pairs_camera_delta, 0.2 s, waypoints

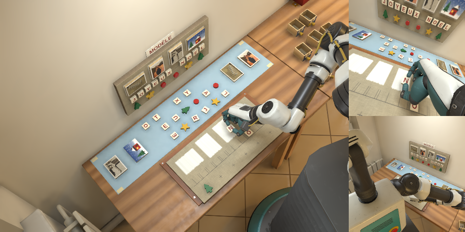R 202 45 1373, -18 62 76, -59 -69 42, 10, tips 17 29 107, 18 64 108, 6 45 63, -10 43 56, -22 42 51. Base. Camera 1298, -8 -47 -88

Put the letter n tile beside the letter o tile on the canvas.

position x=+44 y=+28 z=+3 rotation rx=+0.0 ry=-1.5 rz=-4.0 grip=-4 thumb thumb_x=+0 thumb_y=+2 thumb_z=-2 index index_x=+1 index_y=-3 index_z=-2 middle middle_x=+0 middle_y=-1 middle_z=+3 ring ring_x=+0 ring_y=-1 ring_z=+2 little little_x=+1 little_y=-1 little_z=+1 | base forward=+0 left=+0 turn_left=+0.1
